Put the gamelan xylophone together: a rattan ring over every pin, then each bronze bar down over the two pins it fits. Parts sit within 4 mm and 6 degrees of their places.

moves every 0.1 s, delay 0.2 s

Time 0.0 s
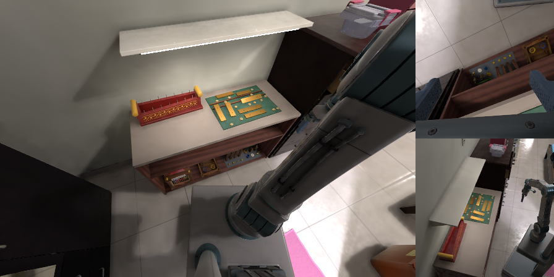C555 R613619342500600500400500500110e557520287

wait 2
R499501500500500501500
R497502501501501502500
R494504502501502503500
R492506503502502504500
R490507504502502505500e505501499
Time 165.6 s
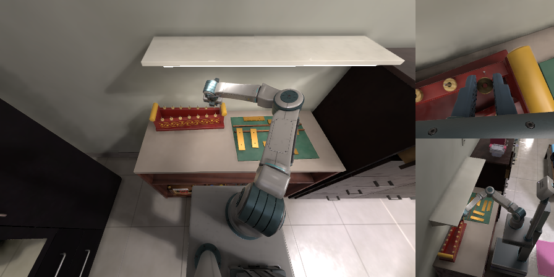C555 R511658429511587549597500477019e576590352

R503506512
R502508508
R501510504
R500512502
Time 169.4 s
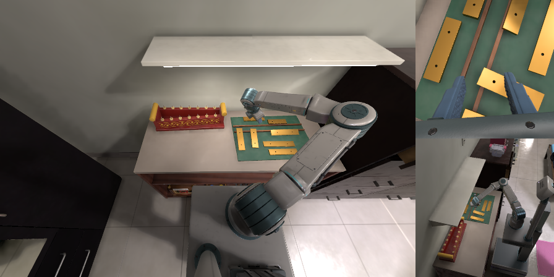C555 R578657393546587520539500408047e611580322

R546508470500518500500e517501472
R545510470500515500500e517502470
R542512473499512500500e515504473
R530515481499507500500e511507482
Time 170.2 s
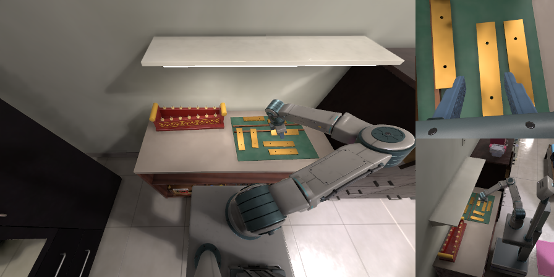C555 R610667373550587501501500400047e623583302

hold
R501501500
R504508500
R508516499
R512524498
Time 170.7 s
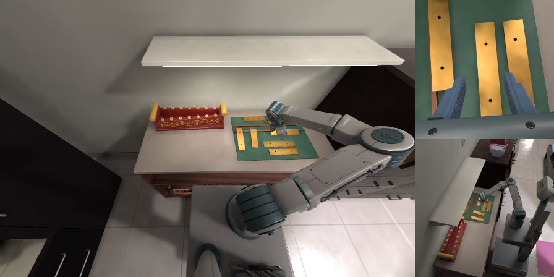C555 R611668373550587501502500400047e624584302

R514529497e506519498
R512530498e505521500
R508527499e503517502
R503521499e501513504
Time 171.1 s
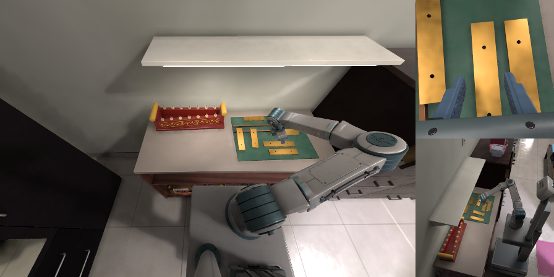C555 R616679372550587500501500400047e625589302

R501516499e501511503
R500513500e501510502
R500512500
R500507500
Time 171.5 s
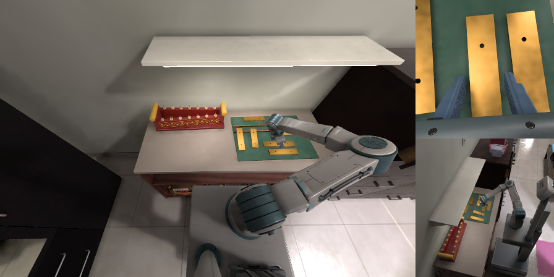C555 R617687371550587500501500400047e626595303

R500502500
hold
hold
R500500500500500500484
hold
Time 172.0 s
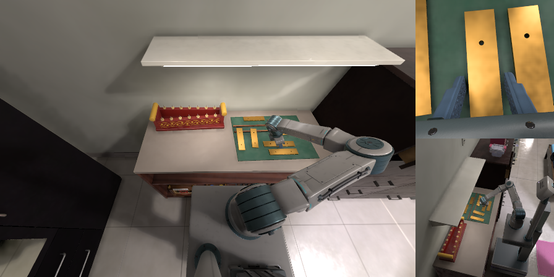C555 R617690372550587501502500400047e627598303

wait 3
R500500500500501500490
hold
hold
R500488500
R499474500500500499500
R494458502501498499500e497474494
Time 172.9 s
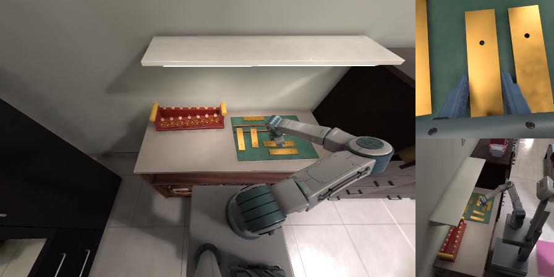C555 R617690372550587501501500400039e627598303

R484449504500496500500e495471495
R470455508500494500500
R457467512500492499500
R449477514500490499500e485488524
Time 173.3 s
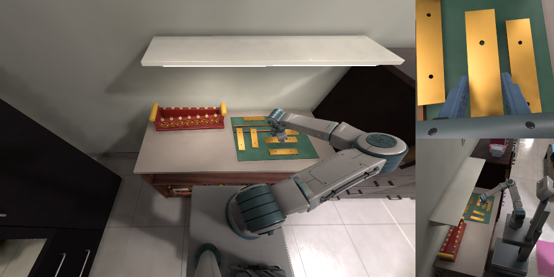C555 R614675372549587502504500400039e625588301

R447481514500489500500
R446484514500488500500
R446483515500487500500e481493528
R446483514500486500500e480495528
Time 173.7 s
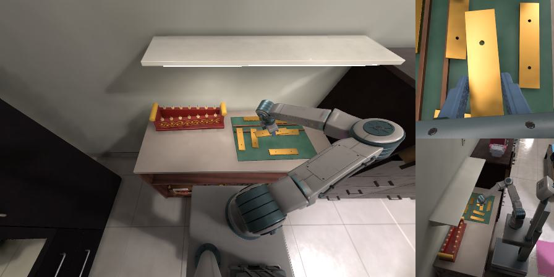C555 R595665377549587508517500402039e619582310

R446483514500486500500e479494527
R446484514501485500500e476494527
R445485514501485500500e474494527
R445487514500484500500e473495527
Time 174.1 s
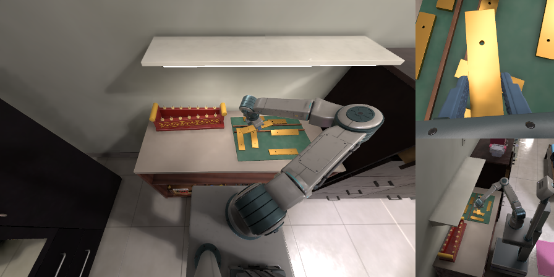C555 R572659383546587518537500407039e611580321

R445488515500484500500e471497527
R445492515500484500500e470500527
R444494514500483500500e469501526
R444496514501483500500e468503525
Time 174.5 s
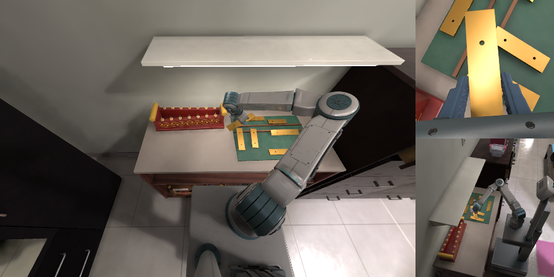C555 R549654389541587528557500418039e599578333

R443497514501483500500e467504524
R444498514500483500500e465505523
R443498514500483500500e465506521
R444497514500483500500
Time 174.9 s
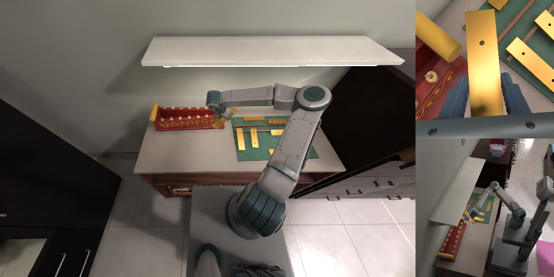C555 R525653395533587538575500434039e586579344

R444497514501484500500
R444497514501484500500e462507516
R444498513500484500500
R444498513500485500500
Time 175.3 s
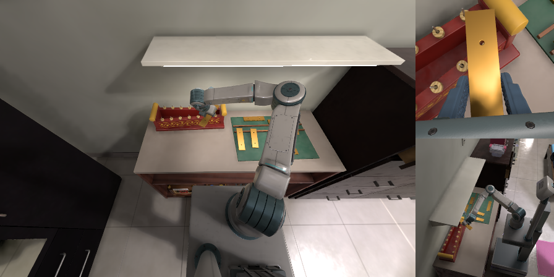C555 R501653401523587544589500455039e570582352

R444497513501486500500
R444496514501486501500e460510509
R444497514500487501500e460513508
R445497514500488500500e456513506
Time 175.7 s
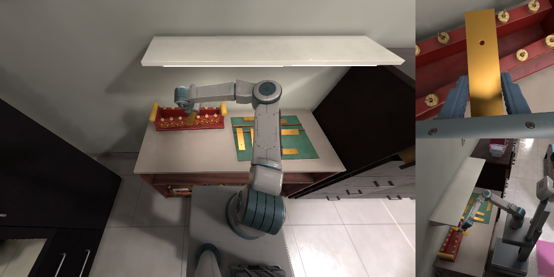C555 R477653407513587548597499476039e553585357

R444496513501488500500e455510503
R445497513501489500500
R446497514501491501500
R447500514501493501500
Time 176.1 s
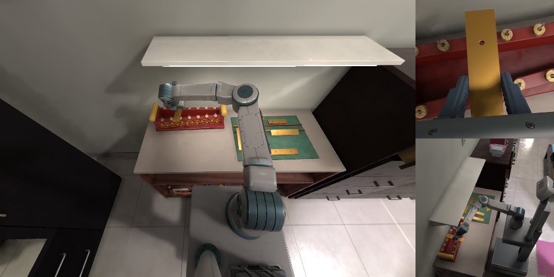C555 R453653412503587549600499494039e535591359

R450502512501495501500
R464508509
R480511505
R493507503
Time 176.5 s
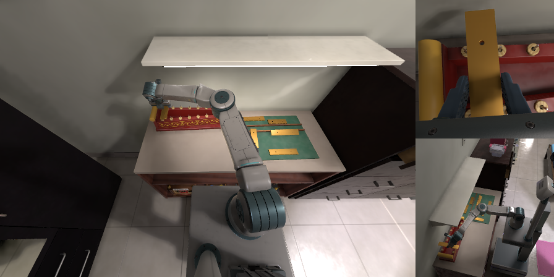C555 R430655418497587549600500506039e514596357

hold
hold
hold
hold
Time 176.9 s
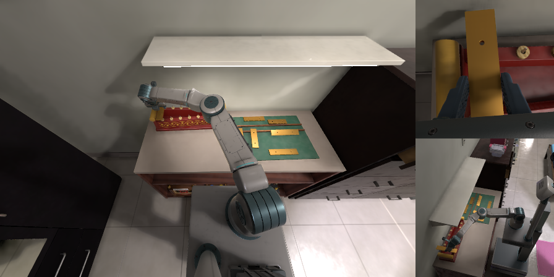C555 R424659419497587549600500506039e507599355

hold
R501496499
hold
hold
R501497499
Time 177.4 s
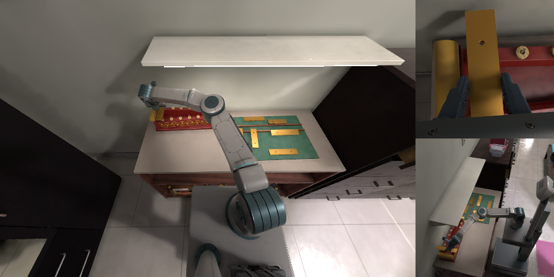C555 R424658419497587549600500506039e507599355

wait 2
R501501498
R501505496
R502509496
R501509498
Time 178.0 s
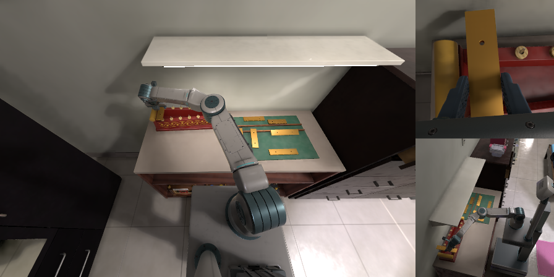C555 R425659419497587549600500506039e507599355

R501509499
R500508499
R500508499
R500507499501500500500
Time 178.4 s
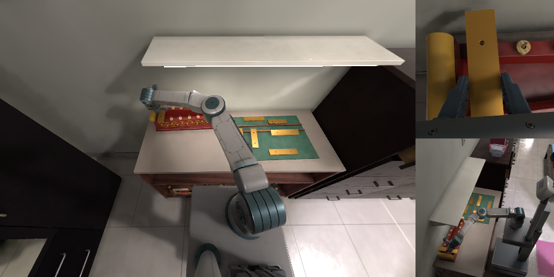C555 R425664418497587550600500506039e508601356

R501504499
hold
R501498499
hold
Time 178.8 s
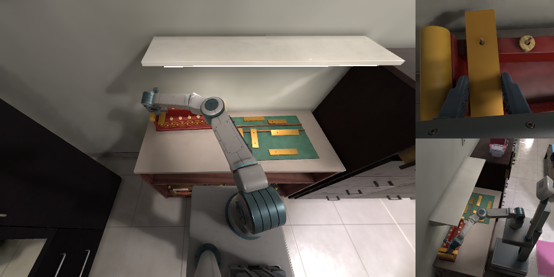C555 R425667418497587550600500506039e508603356

R500500500500500500510
R500500500500500500504e500503500
Re501503500
hold
R500498500
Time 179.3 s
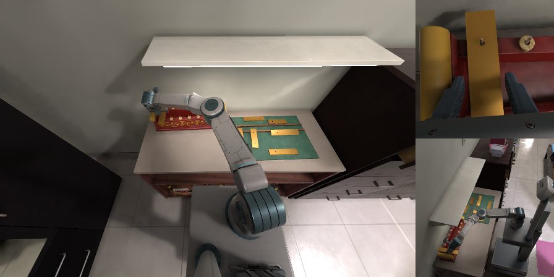C555 R425667419497587550600500506044e507603356

R500488499
R503477499
R515468498
R530467496500502500500
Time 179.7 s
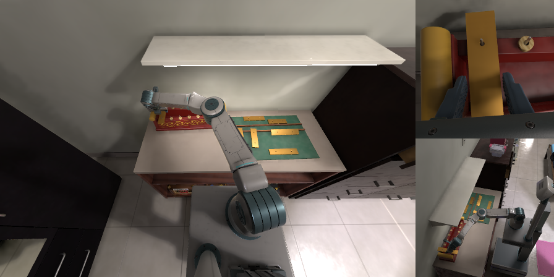C555 R425665418497587550600500506043e508602356

R545477495500505500500e544481508
R553491494500507500500
R557499494500509500500
R558500493499510499500
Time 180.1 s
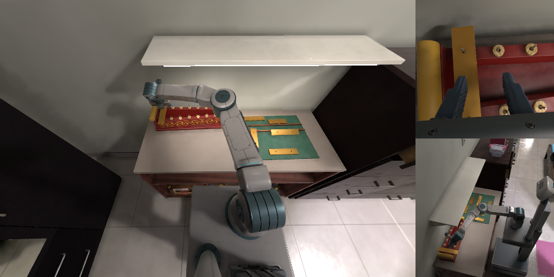C555 R436653417499586550600500503043e520594358

R558500492499511500500e546490499
R558501493500513500500e544492497
R558501493500514500500e542493495
R557500493499514500500e540493493
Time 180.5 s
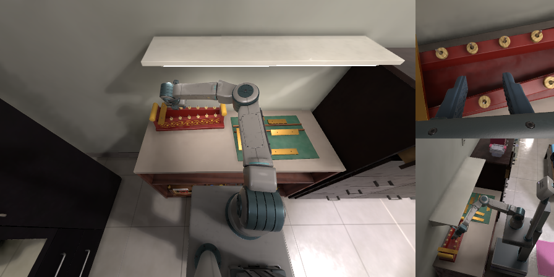C555 R460653414505586550599500489043e540589359

R558500493499514500500e539492491
R558500493500515499500e538494490
R557500492500515499500
R557500492499516500500
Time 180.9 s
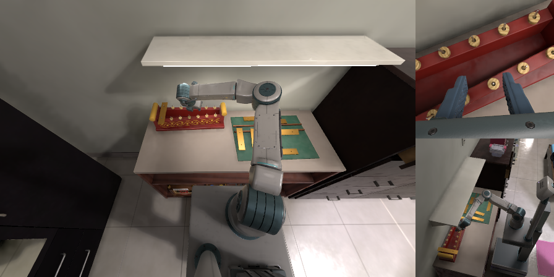C555 R485653412515587548595501469043e558585356

R558500492499516500500
R558500492500517500504e534495484
R557500492500517500500e534498483
R557500492500517500500e532497482
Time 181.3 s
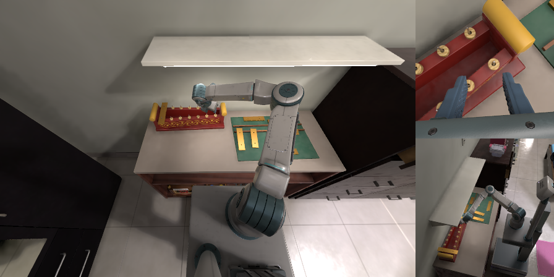C555 R509653409526587543586500448043e573582351

R558500492499516499500e530496481
R557501492499516499500e529497480
R557502493500517500500e528498479
R557502492500517500500e526499479
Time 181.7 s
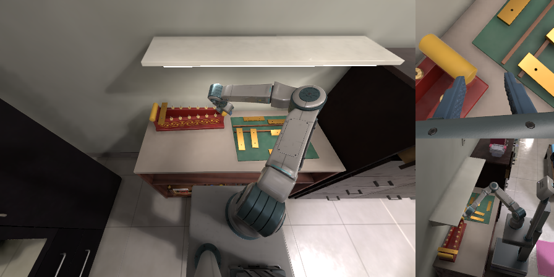C555 R534653406535587535570500429047e588581343

R557504492500516500500e525500479
R556505492500515500500e524501479
R556506492500515500500e522502479
R556506492500515499500e521503479
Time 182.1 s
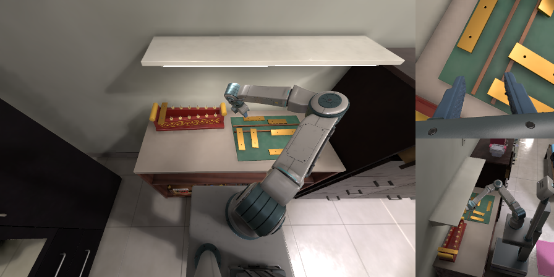C555 R558654403543587526551500414047e599580334

R556507492500514499500e519504480
R556507492500513500500e518503480
R556507492500513500500e518505480
R556506492500512500500e516506481
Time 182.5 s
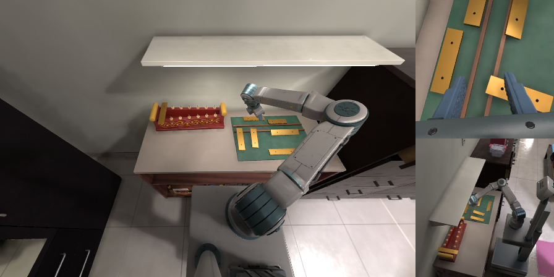C555 R582657399548586516532500405047e609581325

R555507492500511500500e515506481
R555508492500510500500e513506483
R553509493500509499500e512508485
R549511493500507499500e511510487
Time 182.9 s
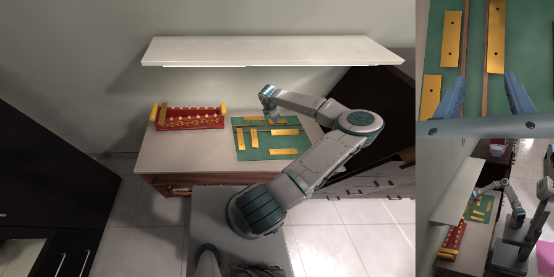C555 R605660396549587507514500401047e616584317

R536515495500504500500
R521516497
R508511499
hold
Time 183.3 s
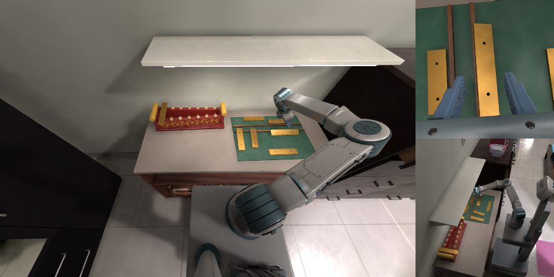C555 R625665394550587502504500400047e620588312

hold
hold
hold
hold
hold
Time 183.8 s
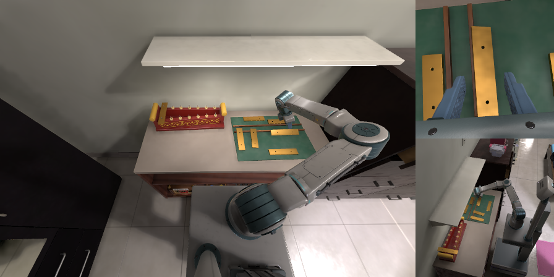C555 R627668393550587502504500400047e621590312

R499500500
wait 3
R502506499504500500500
R505512498508500500500
R508515496511500500500
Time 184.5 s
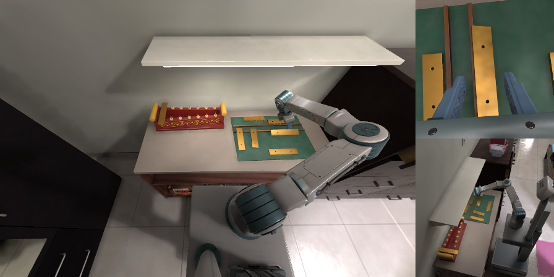C555 R627668393550587502504500400047e621590312

R508514496513500500500
R507514497514500500500
R506515497513500501500e512515477
R506517498512499501500
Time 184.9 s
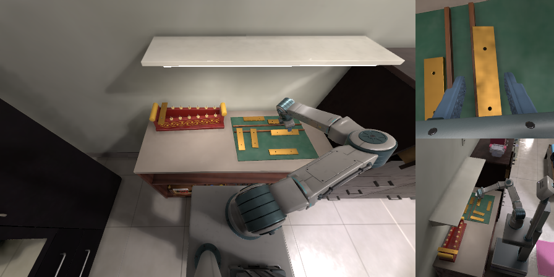C555 R630673392550585515503515401047e625592305

R506519500511499500500
R503519502507500500500
R501517504
R500514506
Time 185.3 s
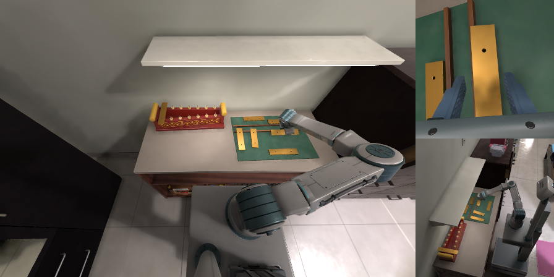C555 R632680392549582530504532405047e629599297

R500513505
hold
R500502501
hold
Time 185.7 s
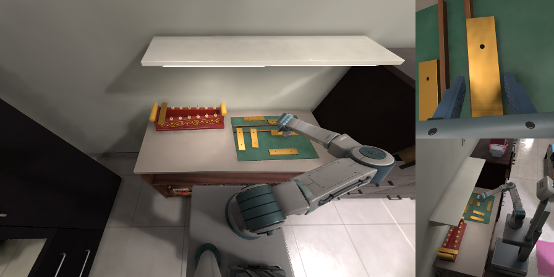C555 R633687394549581532503535406047e629603298

hold
R500500500500500500484
hold
hold
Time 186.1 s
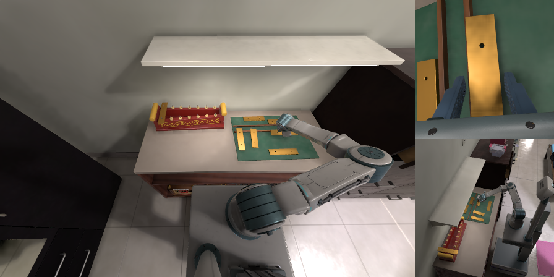C555 R633687394549581531503534406045e629604299

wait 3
R500489500
R498476500
R491460502501498499500e499478495
R478453503500496499500
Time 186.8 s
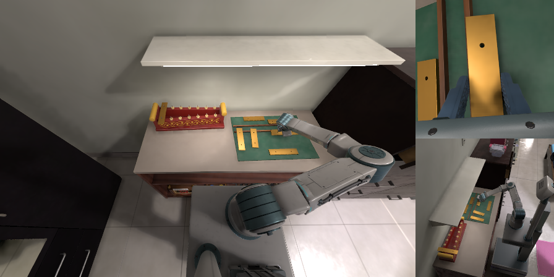C555 R633685393549582531503534406039e629603298

R464461505499494500500
R453473507498492500500
R447483508498490499500e491489517
R445485509498489499500
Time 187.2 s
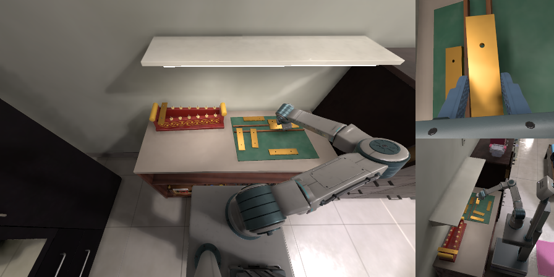C555 R622670395546582533509533406039e627593298

R445486508498488499500
R445485508498487499500e487490521
R446486508498486499500
R446486508497486499500
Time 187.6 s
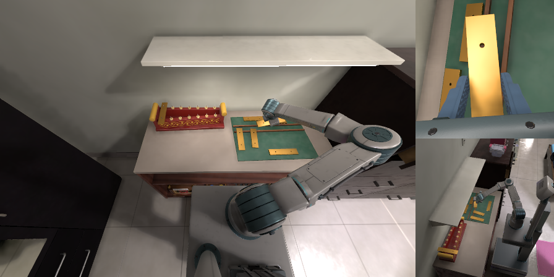C555 R599664398542583538525529408039e623588306

R445486508497485499500e483491524
R445486508498485499500e483493523
R446486508498485498500e481493524
R446487507497484498500
